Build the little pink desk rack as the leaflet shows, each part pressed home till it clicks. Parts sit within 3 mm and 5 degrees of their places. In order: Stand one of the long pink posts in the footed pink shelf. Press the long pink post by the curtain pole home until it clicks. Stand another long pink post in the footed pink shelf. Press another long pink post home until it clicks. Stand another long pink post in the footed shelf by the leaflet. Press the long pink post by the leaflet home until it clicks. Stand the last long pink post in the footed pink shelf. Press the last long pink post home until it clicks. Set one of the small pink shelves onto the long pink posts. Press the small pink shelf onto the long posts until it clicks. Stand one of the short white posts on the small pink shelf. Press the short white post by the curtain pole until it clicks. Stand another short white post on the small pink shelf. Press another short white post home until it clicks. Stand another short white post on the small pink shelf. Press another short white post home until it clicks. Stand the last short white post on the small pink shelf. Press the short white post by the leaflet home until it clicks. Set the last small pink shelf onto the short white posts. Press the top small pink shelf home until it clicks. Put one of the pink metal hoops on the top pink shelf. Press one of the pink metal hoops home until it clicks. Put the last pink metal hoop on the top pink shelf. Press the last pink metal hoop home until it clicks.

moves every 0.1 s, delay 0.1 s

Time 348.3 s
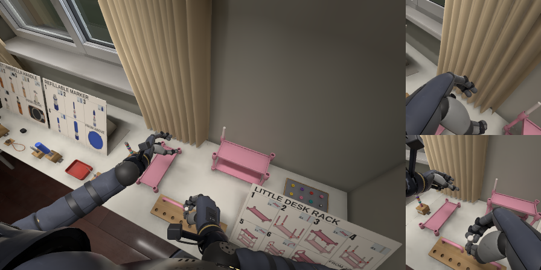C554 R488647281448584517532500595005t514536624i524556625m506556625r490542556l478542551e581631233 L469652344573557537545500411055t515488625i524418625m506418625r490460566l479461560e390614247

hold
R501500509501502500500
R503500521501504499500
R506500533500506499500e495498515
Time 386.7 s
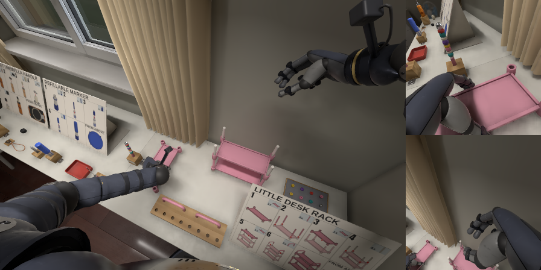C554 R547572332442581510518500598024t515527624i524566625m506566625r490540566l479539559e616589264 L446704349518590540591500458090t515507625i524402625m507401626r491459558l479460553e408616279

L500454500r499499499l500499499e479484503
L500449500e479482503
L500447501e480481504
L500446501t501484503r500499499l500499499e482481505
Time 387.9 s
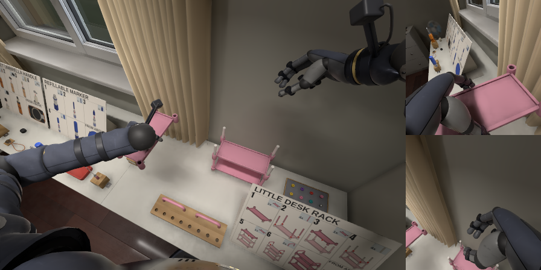C554 R547572332442581510518500598024t515527624i524566625m506566625r490540566l479539559e616589264 L450637347521590538588500452090t515507625i523402625m507402626r490457556l478458551e388593285

L536487474500518500500e505502504
L537495473500518500500e508506504
L537499474500518500500e509508504
L537500475499519500500e511508505
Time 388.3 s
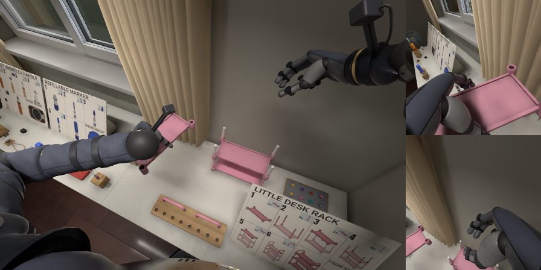C554 R547572332442581510518500598024t515527624i524566625m506566625r490540566l479539559e616589264 L463632337529590533574501433090t515507625i523402625m507402626r490457556l478458551e390594286

L538500479500519499500e512508506
L538500483500519499500e514508507
L538500488500519500500e516506510
L538499492500518500500e517504512
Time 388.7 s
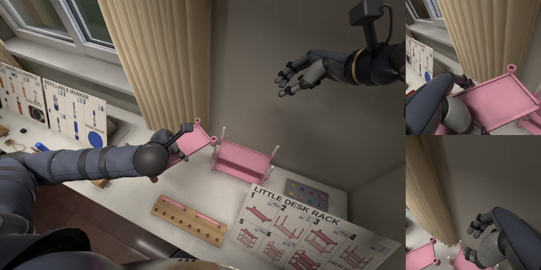C554 R547572332442581510518500598024t515527624i524566625m506566625r490540566l479539559e616589264 L482632326538590522550500413090t515507625i523402625m507402626r490457556l478458551e398599290

L539500497500518500500e518503513
L540500501499519500500e518501514
L540499506499519499500e519499515
L540499510500519499500e519497516
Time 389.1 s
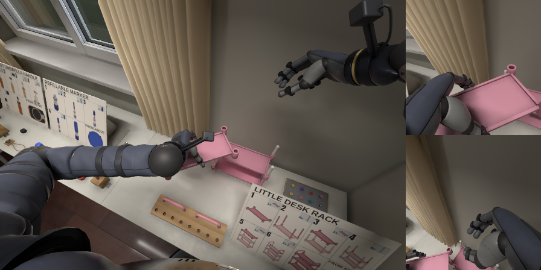C554 R547572332442581510518500598024t515527624i524566625m506566625r490540566l479539559e616589264 L497632325541590512527500404090t515507625i523402625m507402626r490457556l478458551e404600295

L541499515500518500500e521496517
L541499519500518500500t501485503m499508500e523494518
L542499521500519499500e524492518
L542500522500519499500e525491518
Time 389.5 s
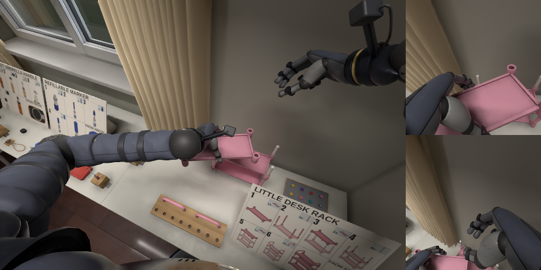C554 R547572332442581511518500598024t515527624i524566625m506566625r490540566l479539559e616589264 L515632330543590500500500400090t515507625i523402625m507402626r490457556l478458551e414598302

L541499523500518499500e528489518
L541500522500518499500e530488517
L540505521500518500500
L537512520500516500500
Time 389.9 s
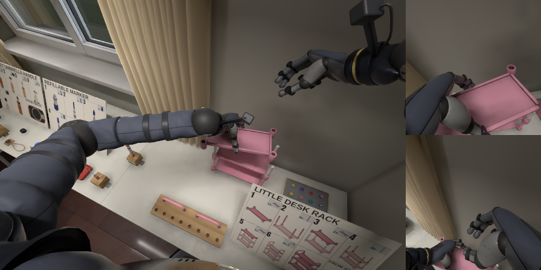C554 R547572332442581510518500598024t515527624i524566625m506566625r490540566l479539559e616589264 L533632339542590487472499404091t515508624i523402625m506402626r490457556l478458551e426593310

L523523513500510499500
L508531505
L500530501
L498521500
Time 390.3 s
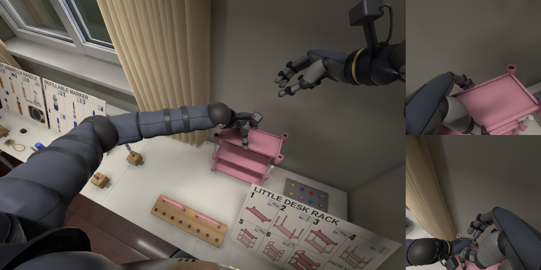C554 R547572331442581510518500598024t515527624i524566625m506566625r490540566l479539559e616589264 L543643344539590480457499410091t515508624i523402625m506402626r490457556l478458551e435595311

L499511500t499485503i500510502m500507500
hold
L500500500
hold
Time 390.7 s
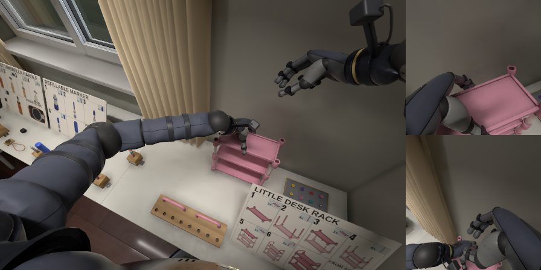C554 R547572332442581510518500598024t515527624i524566625m506566625r490540566l479539559e616589264 L544647344539590481457499410091t514508624i523402626m506402626r490457556l478458551e436597310

hold
hold
Lt502485503m500507500
L500499500
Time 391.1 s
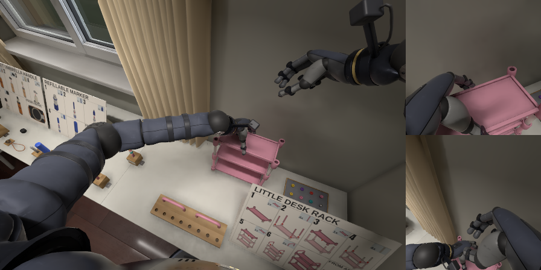C554 R547572332442581510518500598024t515527624i524566625m506566625r490540566l479539559e616589264 L543647344539590481457499410090t514508624i524402626m506402626r490457556l478458551e436597310

hold
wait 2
L499503501501499500500
L500507503e501501499
L501509502e502501499
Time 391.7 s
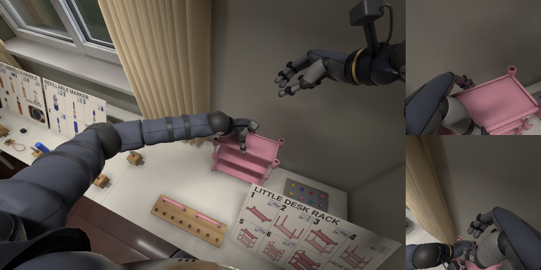C554 R547572332442581510518500598024t515527624i524566625m506566625r490540566l479539559e616589264 L543649345540590482458500409090t515508624i524403626m506402626r490457556l478458551e436598310

L500508501e502502499
L500509499e501504498
L499509500e501504498
L499506500e501503498
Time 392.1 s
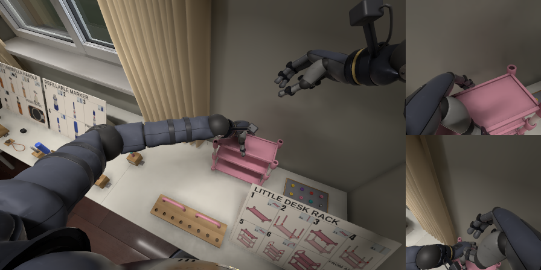C554 R547572332442581510518500598024t515527624i524566625m506566625r490540566l479539559e616589264 L543652345540590482458500409090t515508624i524402626m506402626r490457556l478458551e437598309

Le500501499
L500500499
hold
Lt500489502i499507501m500505500
Lt500496501i500502500m500502500
Lt500501500i500499500m500499500
Lt500502499i500498500m500498500
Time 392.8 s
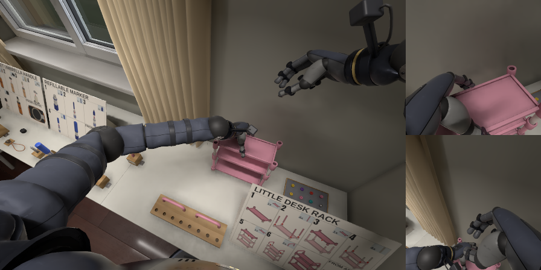C554 R547572332442581510518500598024t515527624i524566625m506566625r490540566l479539559e616589264 L543653345540590482458500409091t515508624i523402626m506402626r490457556l478458551e437599308

Lt500503499i500497500m500497500
Li500496499m500496500
Lm500496500
Li500497499m500496500r500503503l500500503
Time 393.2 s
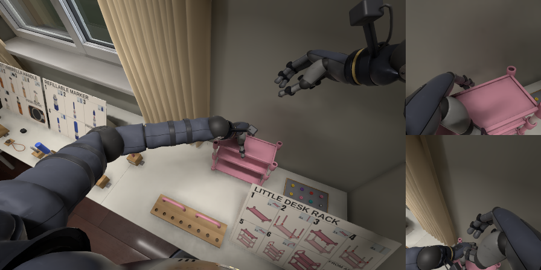C554 R547572332442581510518500598024t515527624i524566625m506566625r490540566l479539559e616589264 L544653345540590482458500409096t515511623i524398625m507397626r490457556l478458551e437599309

Lm500497500r500502506l501502505
Li500498500r500501505l501503506
Lr500500503l500501503
Lt500501500r500500502l500500502
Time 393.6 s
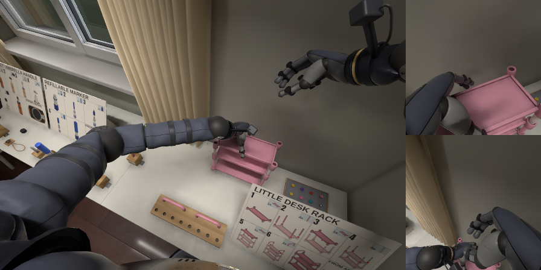C554 R547572332442581510518500598024t515527624i524566625m506566625r490540566l479539559e616589264 L543653345540590482458500409096t515512623i524395624m507394626r490460561l479460556e437599309

Lr500500502l500500502
Lr500500502
Lr500500502
Lr500500502l500500501
Lr500500502
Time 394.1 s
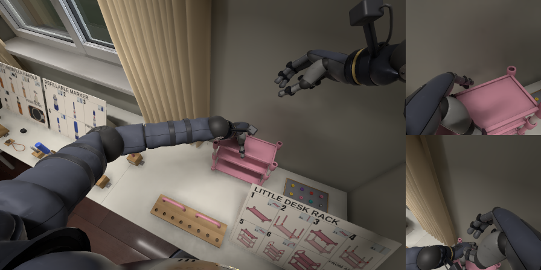C554 R547572332442581510518500598024t515527624i524566625m506566625r490540566l479539559e616589264 L543653345540590482458500409096t515512623i524394624m507394626r490460565l478460559e437599309

hold
L500498500l501501501
L500491500
L500484500t500496501i500504501m500504499
L500483501501500500500t500488502i500512501m500512500
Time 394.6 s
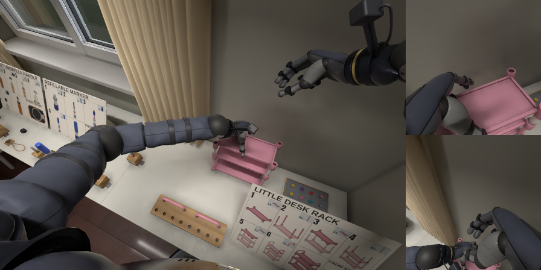C554 R547572332442581510518500598024t515527624i524566625m506566625r490540566l479539559e616589264 L544651345540590482458500409096t515512623i524394624m507394626r490460566l479461560e437599309

L501486502t500489501i500513501
L503491504501500500500t500487500i500511500m500512500
L503496505501500500500t500490500i500511500m500512500
L503499506501500500500t500489500i500510500m500512500
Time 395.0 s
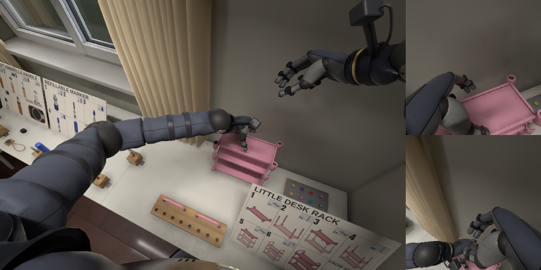C554 R547572332442581510518500598024t515527624i524566625m506566625r490540566l479539559e616589264 L544646347540590483458502409070t515496624i524412626m507411625r490460566l479461560e437596310

L503499507501500500500t500495500i500502500m500502500l500500499
L503499506502500500500i500501500m500502500
L503500506t500498500i500502500m500502500
L503500506502500500500t500492499i500506499m500507499r500500498l500499499e505496503
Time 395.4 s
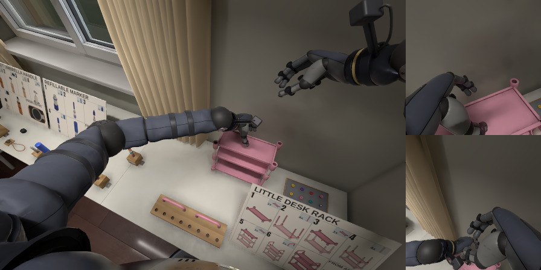C554 R547572332442581510518500598024t515527624i524566625m506566625r490540566l479539559e616589264 L545646349539591485458503409060t515491624i524416626m507415625r490460566l479461559e438596311

L503500506t500499500i500500499m500501500r499500500l500500501
L503501506t500492500i500503500m500504500r500500499l500500499
L502503505501500500500t500502500i500499500m500498500r500500501l500500501
L501505504t500502500
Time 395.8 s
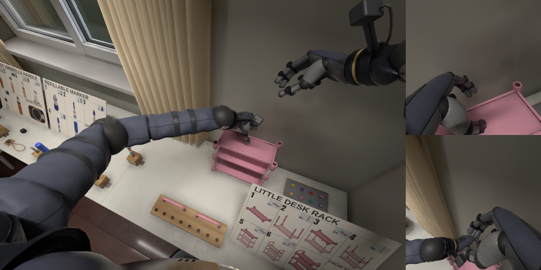C554 R547572332442581510518500598024t515527624i524566625m506566625r490540566l479539559e616589264 L547646352539591486458505409050t515485624i524419625m506420625r490460565l479461559e440595312

L501510501501500500500m500498500
L501512500
L500512500
L500510500
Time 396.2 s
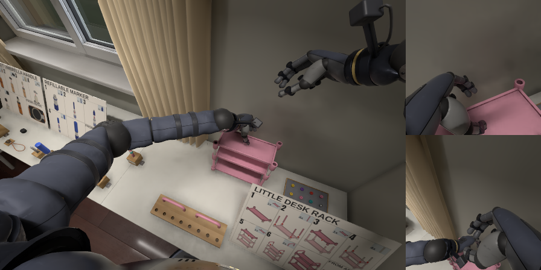C554 R547572332442581510518500598024t515527624i524566625m506566625r490540566l479539559e616589264 L547651353539591488458506409054t515488624i524419625m507418625r490460566l478461560e442597310

L500510500
L499512500
L500516499
L500519499
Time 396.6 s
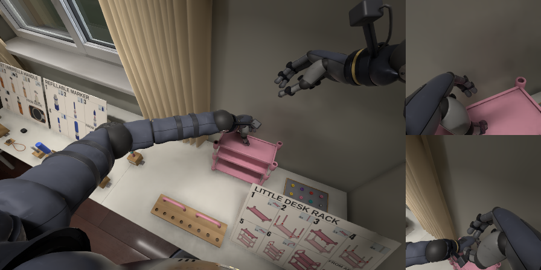C554 R547572332442581511518500598024t515527624i524566625m506566625r490540566l479539559e617589265 L548652354540591487458506410055t517488624i524419625m507418625r490460566l478461560e443597311

L501522499t497500500
L501522499501499501500t496500501
hold
Lt494499501
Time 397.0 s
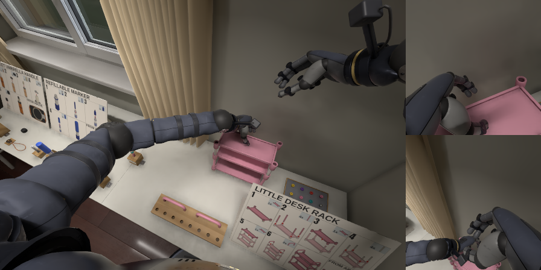C554 R547572332442581511518500598024t515527624i524566625m506566625r490540566l479539559e617589265 L548652355540591486458505410055t519488624i524419625m507418625r490460566l478461560e444597311

L502521498t493500501
L502520498t495496501i500504500m500504500
L502511498t496489500i500512500m500512500
L501502498t497489500i500512500m500512500
L495492496502499501500t498489500i500510500m500511500e489498500
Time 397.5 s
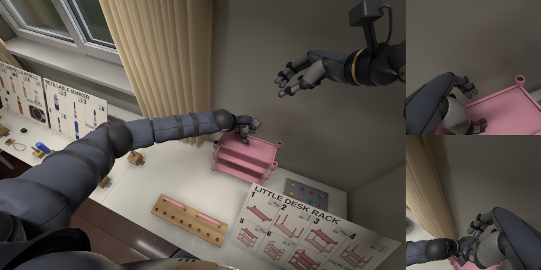C554 R547572332442581511518500598024t515527624i524566625m506566625r490540566l479539559e617589264 L547652353539591486458504410040t516484624i524429625m507428625r490460566l478461560e443597311

L486485492501499501500t499489500i500504500m500505500e480494502
L472486483499500502500t500501500i500501500m500501500
L459493475497500503500t500496499i500504500m500504499r500500499l501500499
L453498472496500504500t499500500i500499500m500501500r500500501l501500500
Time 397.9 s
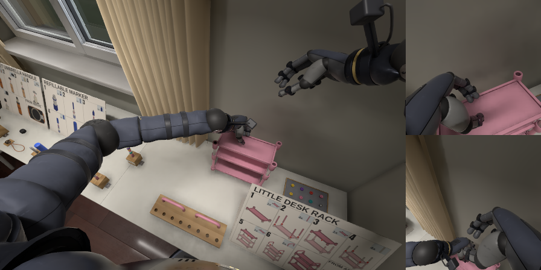C554 R547572332442581510518500598024t515527624i524566625m506566625r490540566l479539559e616589264 L538647347536592485458502409029t515476624i524432625m507432625r490460566l478461560e434595311

R499500500 L453500471495501505500t500494499i500501499m500503499r500500499l500500499
L455501471495501505500t500499500i500499500m500499500r500500501l500500501e459490491
R501501500 L455501471495501505500t500498500i500502500m500501500r500500499l500501500
L454500471495501505500t501495499i500504500m500503499r500500498l500500498
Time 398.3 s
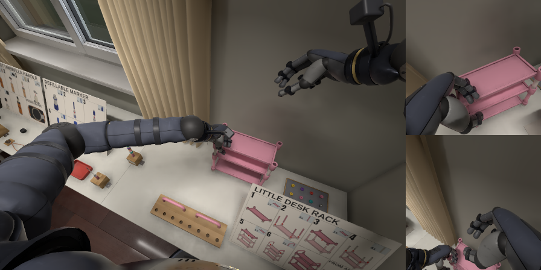C554 R547572332442581510518500598024t515527624i524566625m506566625r490540566l479539559e616589264 L518647335530593480458494409023t515472624i524433625m507435625r490460566l479461559e416593306

L453500470495501506500t501489498i499506499m499505499r500500497l501500497
L453500470495501506500t500501501i500499501m500498501r500500501l500500501
L453501470495501505500l500500502
L454501471495501505500
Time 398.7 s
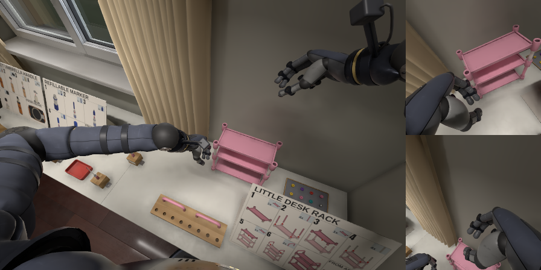C554 R547572331442581510518500598024t515527624i524566625m506566625r490540566l479539559e616589264 L495647321522594473458484411019t515470624i523435626m506435625r490460565l479461559e395587297

L454502471495501505500e466479477
L455509472494501506500
L458517474494501506500t500501500
L466531478494501507500
